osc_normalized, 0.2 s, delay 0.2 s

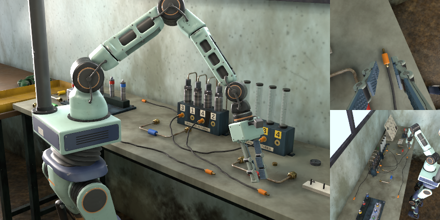R 411 -454 63, 3 -41 -91, -100 -7 0, 31. Base. Camera -597 -1366 700, 54 78 -30, 82 -57 1

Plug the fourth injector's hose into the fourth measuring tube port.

[0.002, -0.021, -0.094, 0.000, 0.000, 0.000, 0.65, 0.000, 0.000, 0.000]
